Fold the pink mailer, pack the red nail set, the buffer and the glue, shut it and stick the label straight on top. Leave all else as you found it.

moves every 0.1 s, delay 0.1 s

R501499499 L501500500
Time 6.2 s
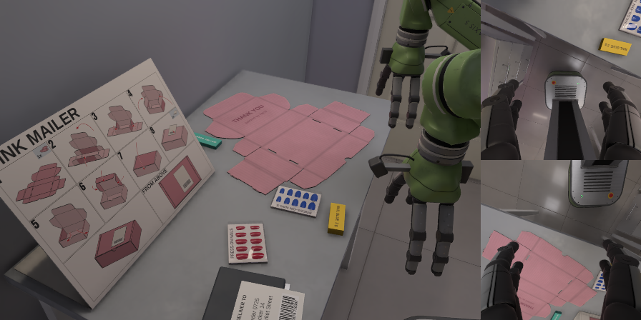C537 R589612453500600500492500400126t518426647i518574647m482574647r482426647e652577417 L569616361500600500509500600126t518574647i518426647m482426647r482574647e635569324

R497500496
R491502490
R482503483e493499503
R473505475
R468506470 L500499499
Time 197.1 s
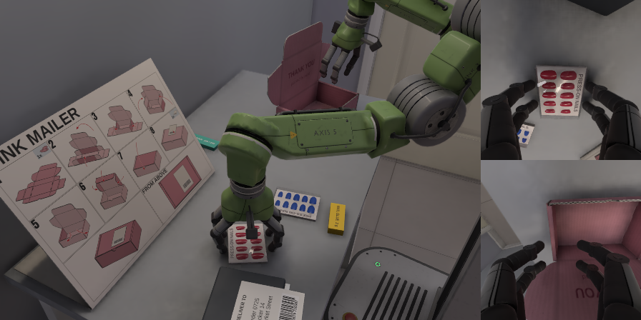C537 R570621518484598514434500425050t519467647i518533647m482533647r482466647e649575479 L504647383500599510400500495072t518543647i518455646m482456647r482542646e578583397

Lt500503500i500506500m500506499r500494500
Lt500499500i500512500m500513499r500487499
Lt500494499i500517498m500519498r500481497
Li500518498
Lr500481497
Li500516499
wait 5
L501500501
L501498501
L501491500
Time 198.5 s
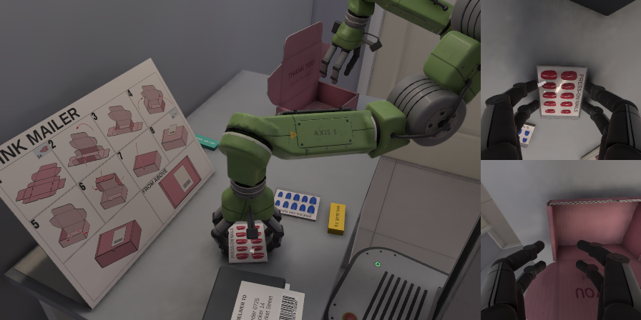C537 R570621518484598514434500425050t519467647i518533647m482533647r482466647e649575479 L504647383500599510400501495069t518543646i518458646m482458647r482542646e578583397

L500481500
L500474500
L501471500
L501470500
L501470500
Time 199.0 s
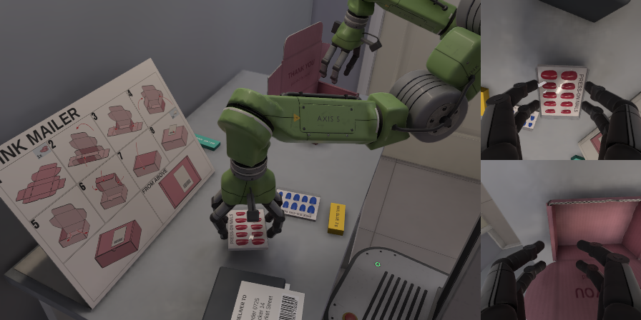C537 R570621518484598514434500425050t519467647i518533647m482533647r482466647e649575479 L504634383499599510400500495069t518543646i518458647m482458647r482542646e578580397

L501474500
L501480499
L501488499
L500495500
Le499506500
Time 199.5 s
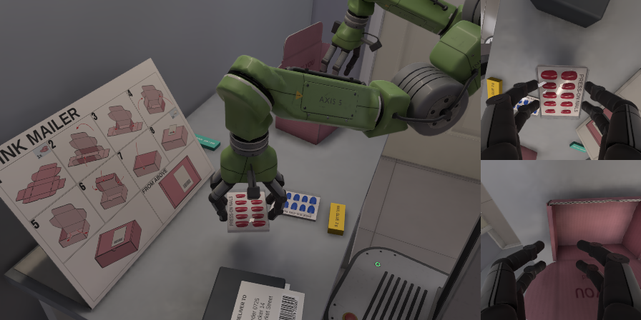C537 R570621518484598514434500425050t519467647i518533647m482533647r482466647e649575479 L504625383500599511400500495069t518543646i518458647m482458647r482542646e577577396

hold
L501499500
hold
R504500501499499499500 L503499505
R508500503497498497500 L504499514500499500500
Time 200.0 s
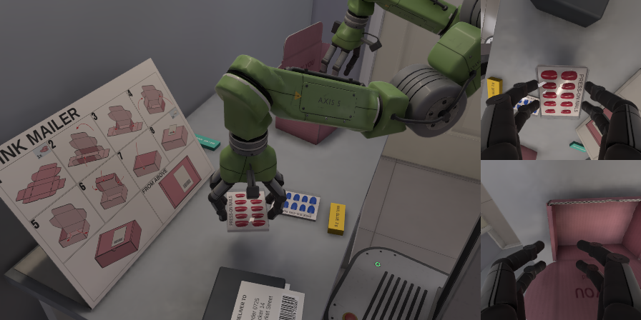C537 R570621518485598513435500424050t519467647i518533647m482533647r482466647e649575479 L504625384500599511400500495069t518543646i518458647m482458647r482542646e577578396

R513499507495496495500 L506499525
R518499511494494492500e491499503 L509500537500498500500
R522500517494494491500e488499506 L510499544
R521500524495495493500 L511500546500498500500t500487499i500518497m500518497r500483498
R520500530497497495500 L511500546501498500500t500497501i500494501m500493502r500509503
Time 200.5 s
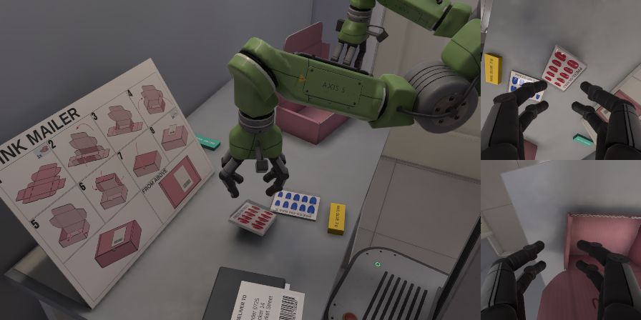C537 R580621525497600502442500419050t519467647i518533647m482533647r482466647e645574481 L508625403499600510400500492045t518535646i518474645m482475644r482523644e584577400

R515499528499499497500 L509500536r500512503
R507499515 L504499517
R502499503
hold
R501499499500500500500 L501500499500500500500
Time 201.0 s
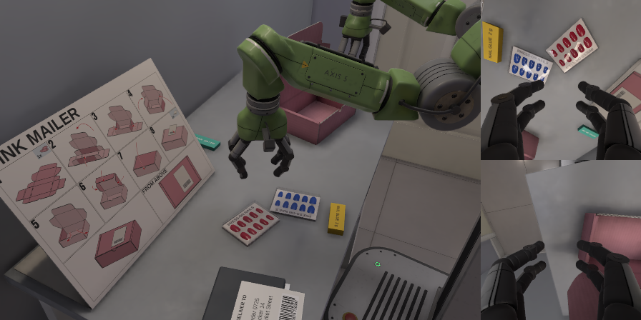C537 R584621533499600501443500418050t519467647i518533647m482533647r482466647e642574483 L511625413500599511400500491053t518534647i518466646m482465647r482535647e586577400

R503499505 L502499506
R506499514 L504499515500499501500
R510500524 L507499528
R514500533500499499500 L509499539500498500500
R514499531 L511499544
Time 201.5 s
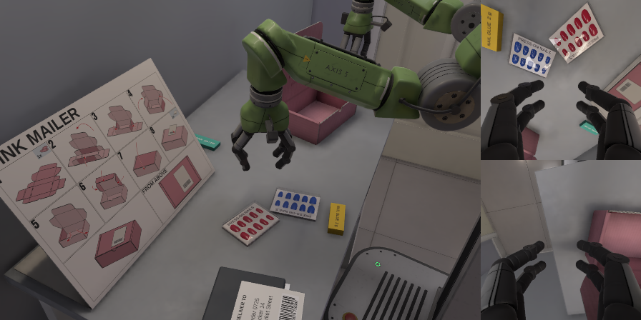C537 R588621542500600500443500418050t519467647i518533647m482533647r482466647e639574487 L513625424499600510401500489053t518534647i518465646m482465647r482535647e588577400

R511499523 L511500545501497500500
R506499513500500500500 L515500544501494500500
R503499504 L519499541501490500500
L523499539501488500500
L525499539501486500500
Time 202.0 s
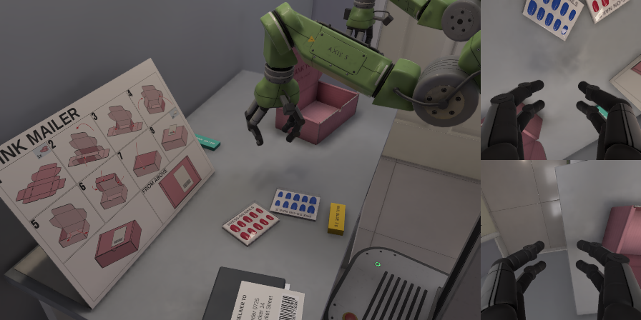C537 R591621549500600500444500417050t519467647i518533647m482533647r482466647e638574490 L522625448497600509403499476053t518534647i518465646m482465647r482535647e588576400

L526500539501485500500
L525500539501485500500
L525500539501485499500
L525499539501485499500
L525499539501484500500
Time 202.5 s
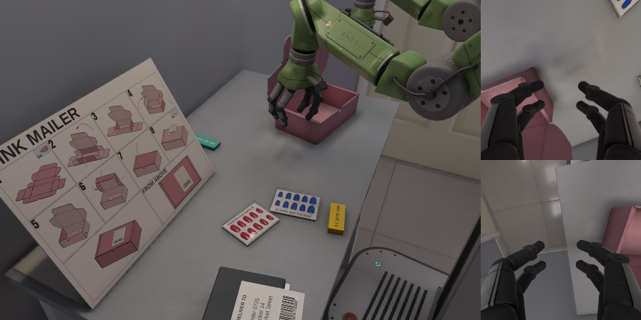C537 R591621549500600500443500418050t519467647i518533647m482533647r482466647e638574490 L536625469494599508414499449053t518534647i518465646m482465647r482535647e586574403

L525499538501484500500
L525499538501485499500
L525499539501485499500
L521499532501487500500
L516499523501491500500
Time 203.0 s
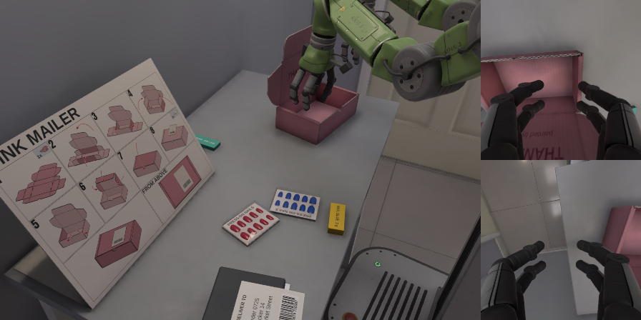C537 R591621549500600500443500418050t519467647i518533647m482533647r482466647e638574490 L549625490492599507431499427053t518534647i518465646m482465647r482535647e583571414

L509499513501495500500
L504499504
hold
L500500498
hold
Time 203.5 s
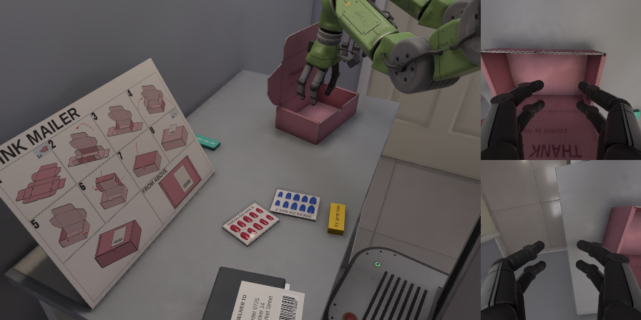C537 R591621549500600500443500418050t519467647i518533647m482533647r482466647e638574490 L552625493492599507435500424053t518534647i518465646m482465647r482535647e583571416

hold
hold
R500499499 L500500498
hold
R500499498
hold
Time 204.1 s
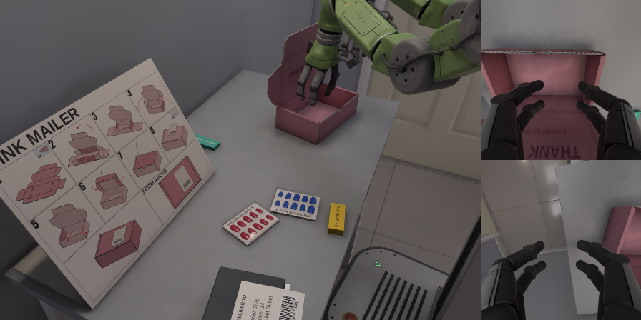C537 R591621549500600500443500418050t519467647i518533647m482533647r482466647e638574490 L552625493492599507435500424053t518534647i518465646m482465647r482535647e583571416

hold
L494497491500496499500t500504500i500496500m500497500r500503500
L487494482500492499500t500509500i500491500m500491500r500509500
L479492472500488500500t500514500i500486500m500486500r500514500
L474491464500484500500t500514500i500485500m500485500r500515500
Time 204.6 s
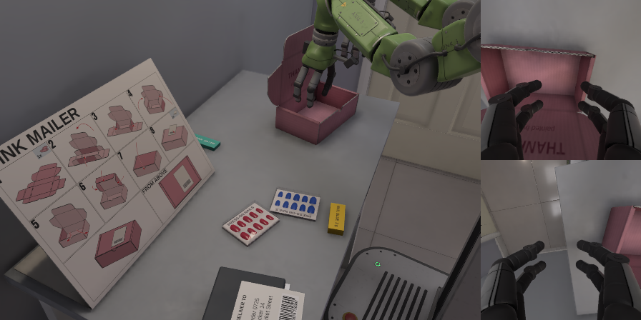C537 R591621549500600500443500418050t519467647i518533647m482533647r482466647e638574490 L546623486492599506443500418069t518543647i518458647m482458647r482542647e583571412

L471489462500482499500i500490500
L471489461499482499500
L471489462499483500500
L471490462499483500500
L471490462499482500500
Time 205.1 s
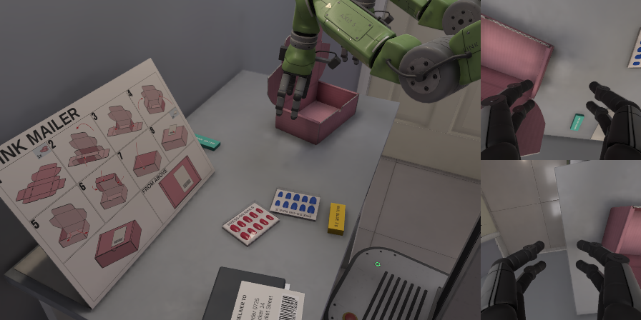C537 R591621549500600500443500418050t519467647i518533647m482533647r482466647e638574490 L530617466492600503473501404088t518552647i518448647m482448647r482552647e584568405

L471489462500482500500
L471489461500482500500
L471490461499482500500
L471489462499483500500
L472490462499483500500
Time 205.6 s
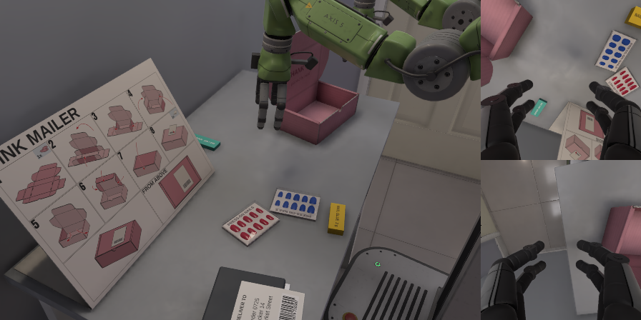C537 R591621549500600500443500418050t519467647i518533647m482533647r482466647e638574490 L513612445493600501507502400088t518552647i518448647m482448647r482552647e582565404

L477496461499482500500
L485504460499482500500
L494513457499482500500
L500519456500483500500
L502521456500483500500
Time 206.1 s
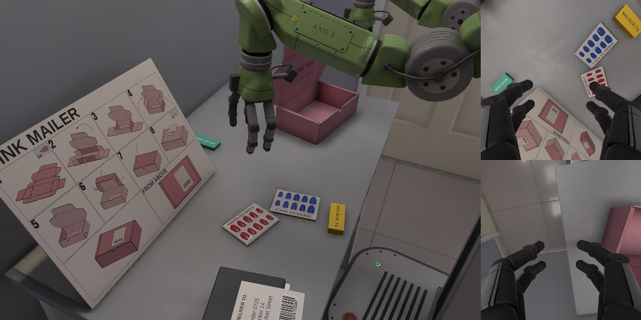C537 R591621549500600500443500418050t519467647i518533647m482533647r482466647e638574490 L506616423494600499539501408088t518552647i518448647m482448647r482552647e583566402

L503521456499482500500
L502521456499482500500
L502521458499483500500
L502517466499487500500
L502512475499490500500
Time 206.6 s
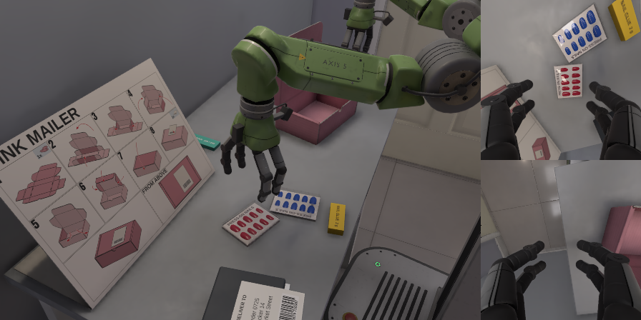C537 R591621549500600500443500418050t519467647i518533647m482533647r482466647e638574490 L506627400496600497565500424088t518552647i518448647m482448647r482552647e586569400

L501505487
hold
L501499500500500500500
hold
hold
hold
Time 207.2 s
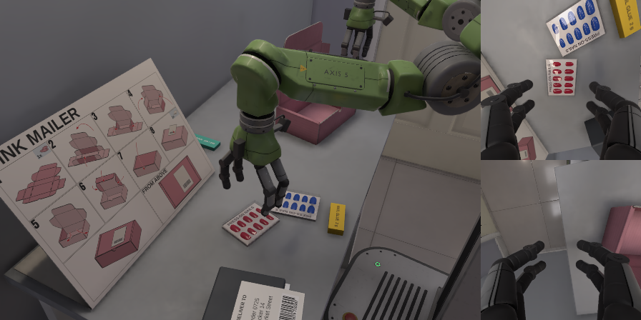C537 R591621549500600500443500418050t519467647i518533647m482533647r482466647e638574490 L506629397496600496569500428088t518552647i518448647m482448647r482552647e586570400

hold
L501505499
L501512499500499500500
L501520499500498500500
L501525500500497500500
L501524500
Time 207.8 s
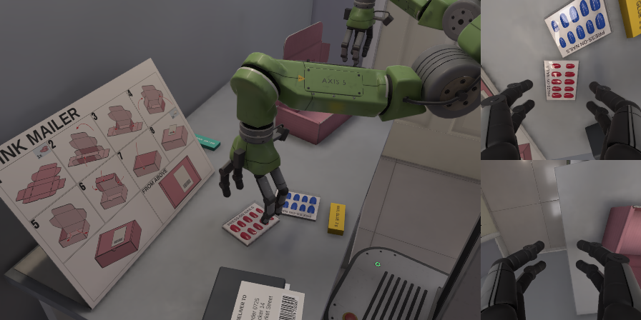C537 R591621549500600500443500418050t519467647i518533647m482533647r482466647e638574490 L507637397497600496571499430088t518552647i518448647m482448647r482552647e585572400

L501521499500499501500
L501519499
L501517500
L501512500
L501508499
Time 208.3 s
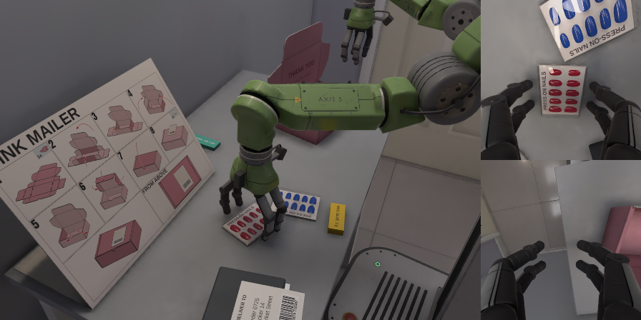C537 R591621549500600500443500418050t519467647i518533647m482533647r482466647e638574490 L506647397496600496572500430088t518552647i518448647m482448647r482552647e585574400

hold
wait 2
Lt501496500i500503501m500502500r500498500
Lt501491500i500509501m500508500r500492500
Lt500487500i500512500m500511500r500489500
Lt500490500i500512500m500511500r500488500
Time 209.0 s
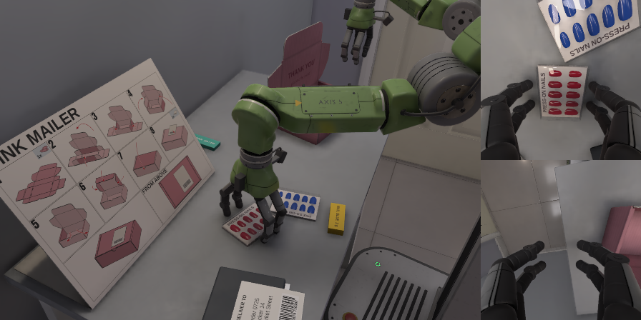C537 R591621549500600500443500418050t519467647i518533647m482533647r482466647e638574490 L506647397496600497572501430081t519547647i518450647m482452647r482548647e585575400

Li500512500m500511500r500489500
Lt500506500i500501500m500501500r500499500
Lt500501500i500509500m500509499r500491499
Lt500494499i500517498m500517497r500483497
Lt500488498i500522497m500522496r500477496
Lt500489499m500521497
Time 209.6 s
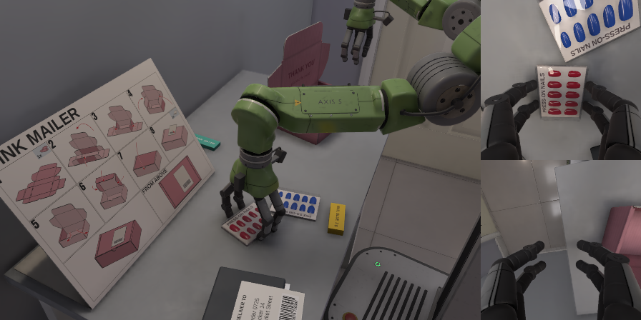C537 R591621549500600500443500418050t519467647i518533647m482533647r482466647e638574490 L506647397496600497572501430069t519543646i518458646m482459646r482543646e585575400

Lt500491499
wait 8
L502499499
L502496499
L501486500
L501477500
L501472500
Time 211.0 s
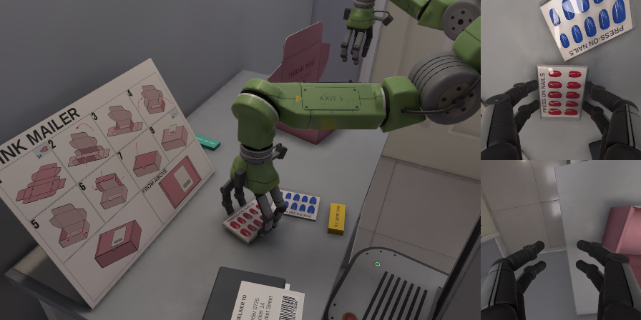C537 R591621549500600500443500417050t519467647i518533647m482533647r482466647e638574490 L506642397496600496572500430068t519543646i518459646m482459646r482543646e586573400

L501470500
L500469499
L500471499
L500477499
L501483500
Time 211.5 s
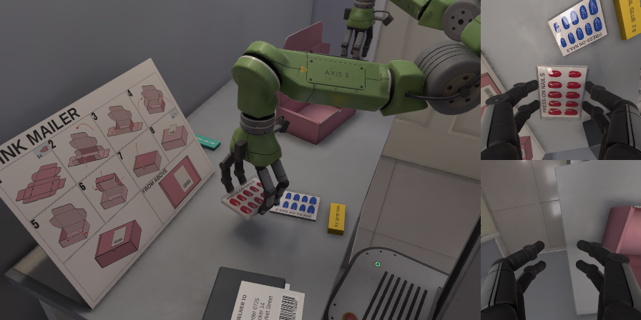C537 R591621549500600500443500418050t519467647i518533647m482533647r482466647e638574490 L506627397496600496572500430068t519543646i518459646m482459646r482543646e586569400

L501491500
hold
hold
L501499499
L501499501
L500499510500503500500
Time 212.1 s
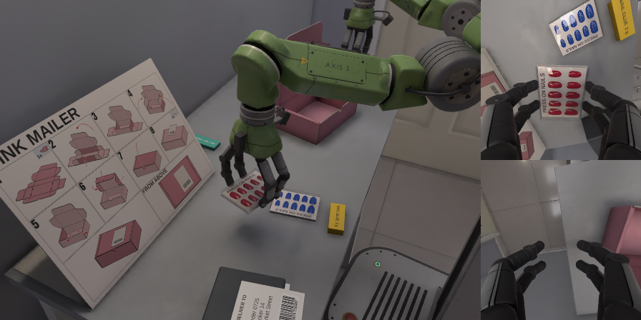C537 R591621549500600500443500418050t519467647i518533647m482533647r482466647e638574490 L507625397496600496572500430068t519543646i518459646m482459646r482543646e586568400

L500500521500507500500
L499500534500511500500
L499500545500514500500
L498499550501516500500
L499499549501516500500
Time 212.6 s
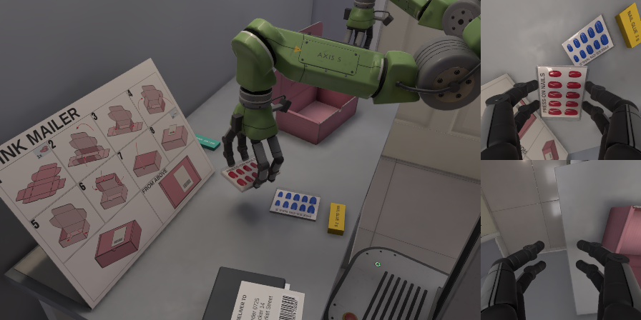C537 R591621549500600500443500418050t519467647i518533647m482533647r482466647e638574490 L506625417496600496555499417068t519543646i518459646m482459646r482543646e583568401

L503499547501516500500
L508499545501517500500
L517499541501518500500
L524499537501518500500
L527499536501519500500
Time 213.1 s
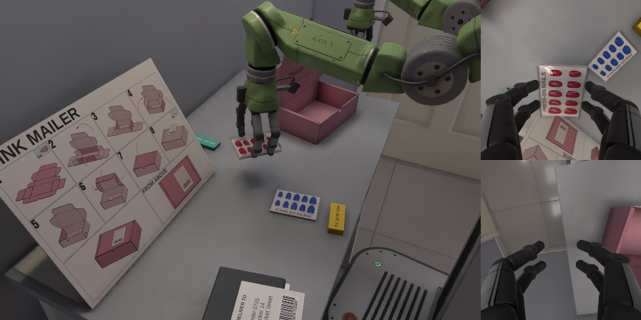C537 R591621549500600500443500418050t519467647i518533647m482533647r482466647e638574490 L512625441495600498526499403068t519544646i518459646m482459646r482543646e583567403

L527500535501519500500
L527500535501519500500
L527500535501519499500
L526500535500519499500
L526499535500519499500
